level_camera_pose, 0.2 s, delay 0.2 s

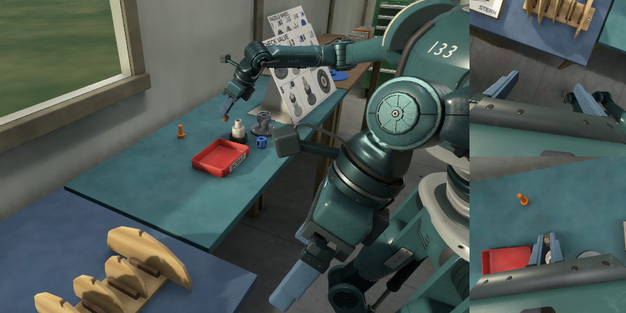R -32 439 1032, -45 87 21, 41 -1 91, 11. L 70 317 295, -41 91 4, 37 13 92, 110. Base. Camera 538, 0 51 86, 100 1 0
R492610508455587521541499591011 L517579324459591504537513592110 B500500500

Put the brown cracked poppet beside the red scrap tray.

R477622502453586517532500595000 L517579324459591504537512592110
